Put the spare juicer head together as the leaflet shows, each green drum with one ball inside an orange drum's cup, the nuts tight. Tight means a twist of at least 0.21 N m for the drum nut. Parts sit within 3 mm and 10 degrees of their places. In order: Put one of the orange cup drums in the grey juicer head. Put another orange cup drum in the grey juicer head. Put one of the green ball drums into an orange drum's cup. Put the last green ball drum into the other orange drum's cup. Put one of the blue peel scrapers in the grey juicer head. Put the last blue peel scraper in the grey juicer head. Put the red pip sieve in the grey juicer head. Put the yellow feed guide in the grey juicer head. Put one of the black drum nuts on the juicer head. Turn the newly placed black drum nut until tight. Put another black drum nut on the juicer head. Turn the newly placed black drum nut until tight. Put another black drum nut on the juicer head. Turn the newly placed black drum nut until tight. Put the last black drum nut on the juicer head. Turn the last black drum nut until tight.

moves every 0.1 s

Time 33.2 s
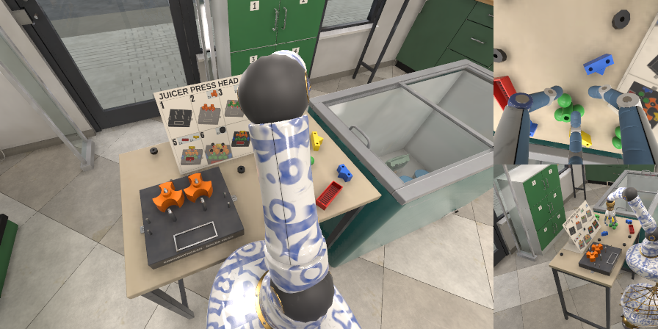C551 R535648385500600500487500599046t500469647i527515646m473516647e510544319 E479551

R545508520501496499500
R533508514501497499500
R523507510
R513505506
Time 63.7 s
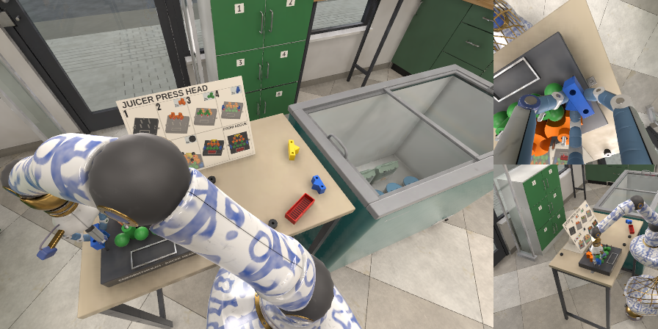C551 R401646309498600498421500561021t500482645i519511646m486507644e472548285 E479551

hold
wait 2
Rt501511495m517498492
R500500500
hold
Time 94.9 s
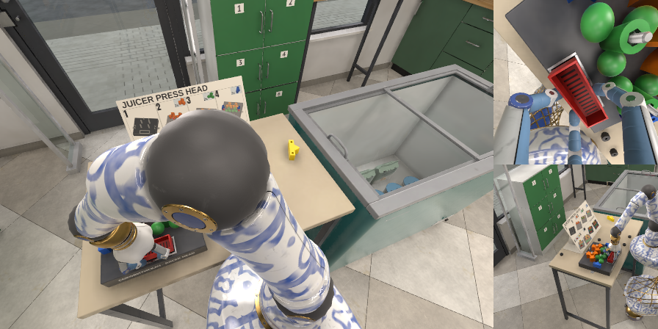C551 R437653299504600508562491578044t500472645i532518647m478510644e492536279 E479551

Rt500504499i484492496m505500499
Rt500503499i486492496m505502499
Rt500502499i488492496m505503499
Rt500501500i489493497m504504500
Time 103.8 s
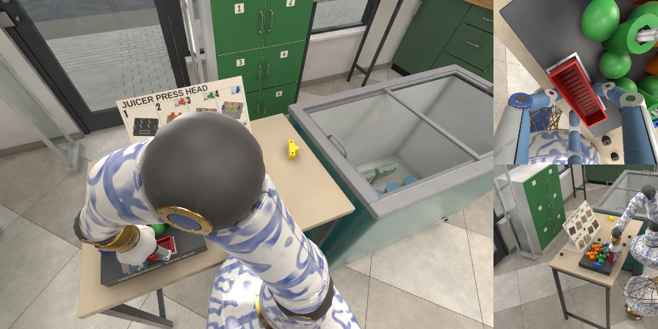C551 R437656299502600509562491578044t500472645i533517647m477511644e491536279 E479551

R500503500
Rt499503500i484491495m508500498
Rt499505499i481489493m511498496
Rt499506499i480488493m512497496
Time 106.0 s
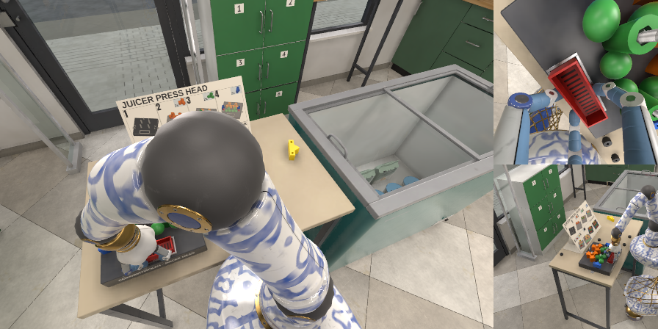C551 R437656299502600509562492578044t500473644i533517647m478511644e491536279 E479551

R500501502t499502500i484490495m507502498
R500499502m508501498
R500496501t499503500
R501493500m508502498
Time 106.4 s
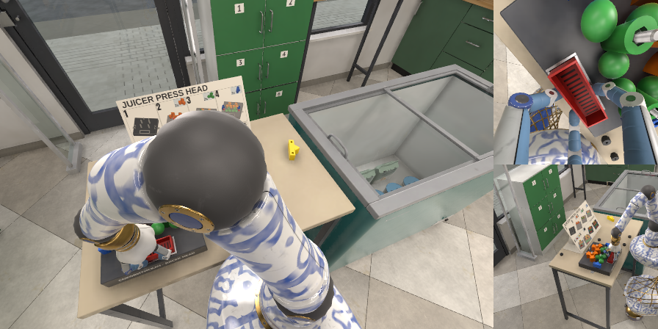C551 R437655299502600509562492578044t500472645i533517647m478510644e492536279 E479551

R501492500t499503499m507503498
R500494500t499502500i486492496m506503499
Rt499501499i487493496m504504499
R500499500t499500500i488493497m503505500
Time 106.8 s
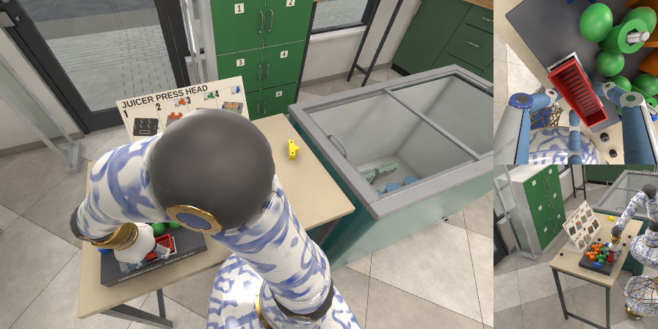C551 R437653299502600509562491578044t500471645i533517647m478510644e493535278 E479551

Ri489494497
Ri488493497
Rt500502500i487494497m502501500
Rt500502499
hold
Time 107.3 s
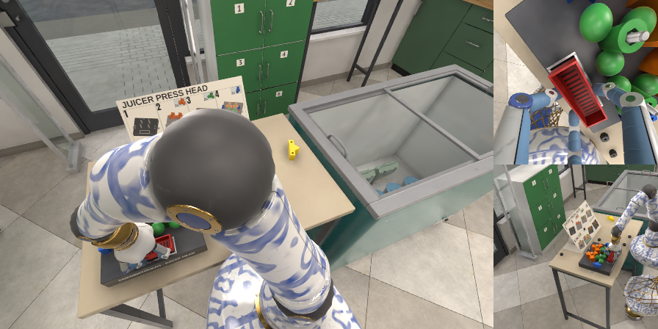C551 R437653299502600509562491578045t500471645i532518647m476510644e493535278 E479551

Ri489494497m503503500
Rt500501500i491494497m503504500
R500502500i490493497m504504499
R499503499499500501500m505504499
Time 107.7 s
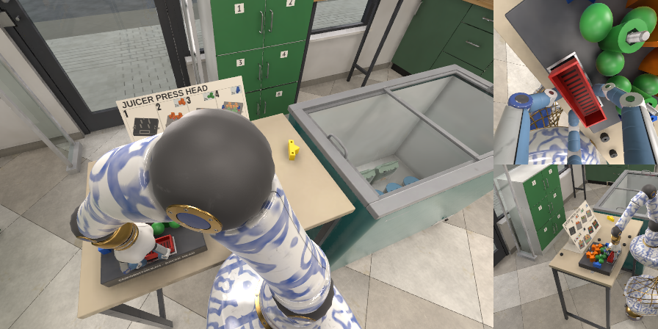C551 R437654299502600509562491578045t500471645i532518647m476510644e493535278 E479551

R500503499
R500502500m504504500
R501502501m503504500
R501502501
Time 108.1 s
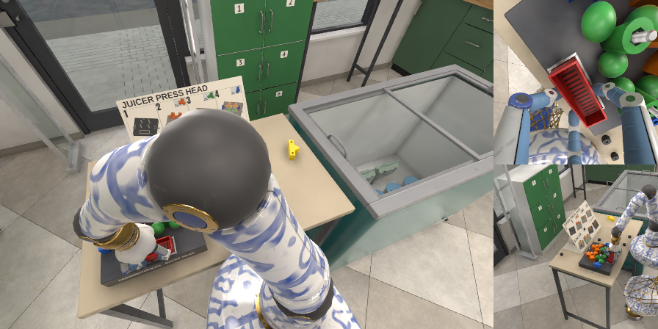C551 R437655299502600508562493578045t500471645i532517647m476510644e493536279 E479551

R500502501t500501500i491494498
R499501501m503505500
hold
R499499500t500500499m502505500
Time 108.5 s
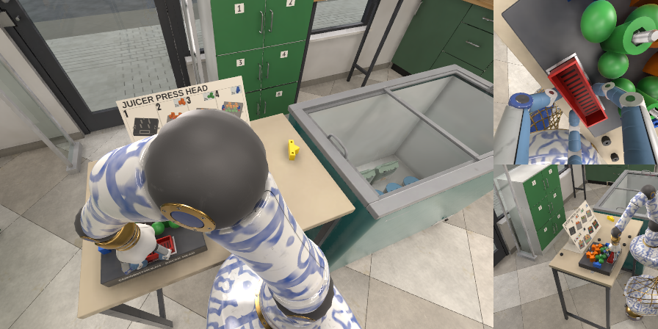C551 R437655299502600508562493578045t500471645i533517647m477511644e492536279 E479551

R499499499t500499500i491494498m501505501
R499500498i492495497
R500500498t500501500i490493497m504503500
R501500499t500503499i488492496m506501498
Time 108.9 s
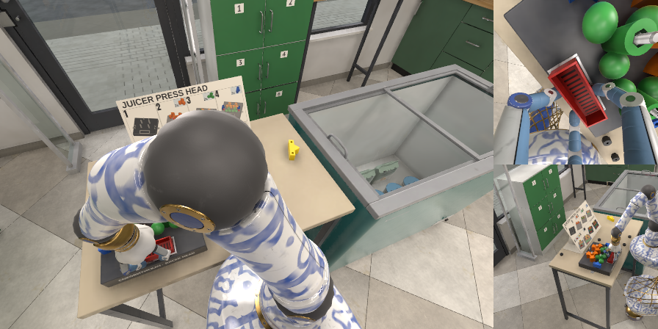C551 R436655298502600508562493578047t500470645i532518647m476512645e492536279 E479551

R502500500m507501498
R502500501m506501498
hold
R501499501t500503499
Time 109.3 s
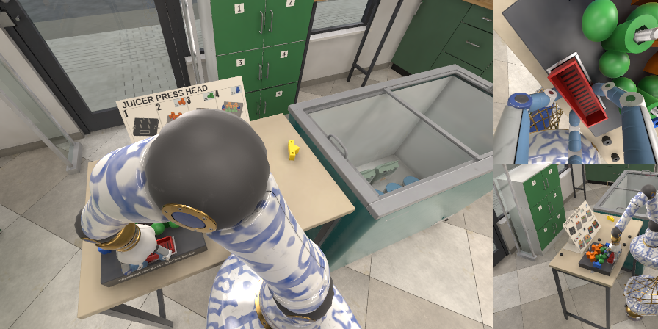C551 R437655299502600508562493578045t500471645i533517647m477511644e492536279 E479551

R500500501i486494496m504500499
R499502500t500504499
R499503500i485493496m505500499
R500504500i487492496
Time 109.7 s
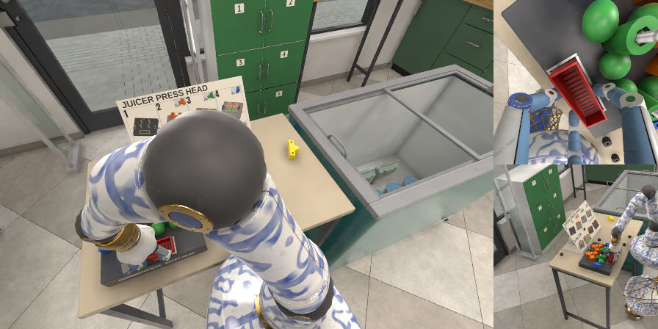C551 R437656299501600508562493578045t500471645i532518647m476510645e492536279 E479551

Rt500503499
Rm506501498
Rm507501498
Rt500504499i486490495m508500497
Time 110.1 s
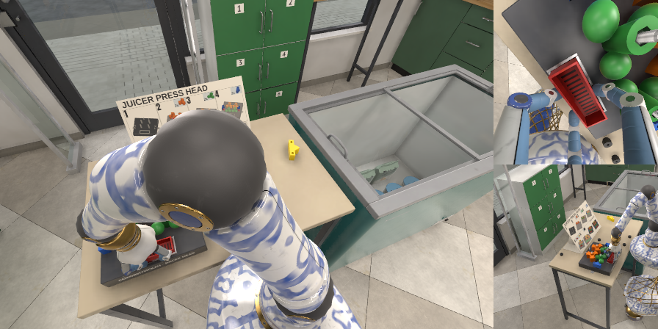C551 R437656299501600508562493578045t500471645i532518647m476510644e492536279 E479551

Rt500505499i484490495m509500497
Rt500506499i483489494m510499497
hold
hold
Rt500503499i491494498m505500499
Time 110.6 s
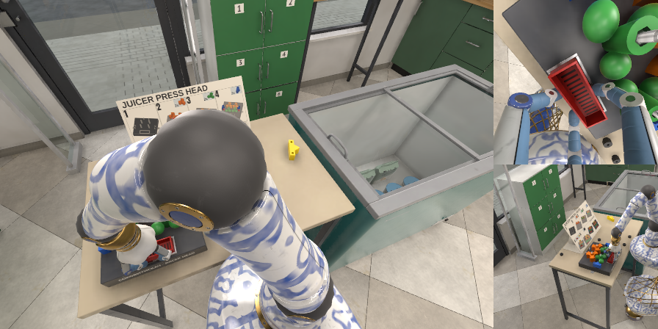C551 R437656299501600508562493578044t500472645i532517647m477510644e492536279 E479551

R500501500t500500499i499500500m499500500
Rt500499500i501501500m499501500
R500500500t500498500i501501500m498501500
R501498500t500497501i501500500m498502500
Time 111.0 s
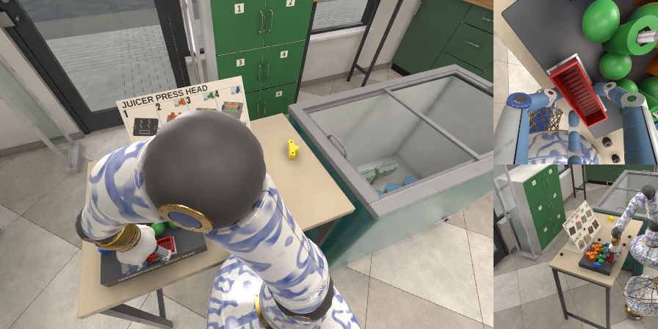C551 R437656299501600508562493578048t500471644i534519647m475511644e492536279 E479551

R501496501t500496501i502501500m497502500
R502487501t500490501i505503499m491507501
R503477502500499500500t500495501i501501499m495505501
R508472505500496500500t500491501i505503500m491508502
